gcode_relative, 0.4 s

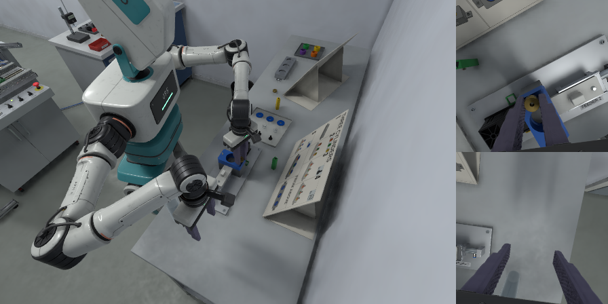R 380 -371 209, 0 0 -100, -26 -97 0, 72. L 426 -45 110, 0 0 -100, -57 -82 0, 24. Base. Camera 534 -619 872, -17 61 -77, 97 22 -4

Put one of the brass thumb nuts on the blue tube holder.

T2 G91 G1 X-0.8 Y0.1 Z-0.2 A0.0 B0.4 C-49.7 S0.1
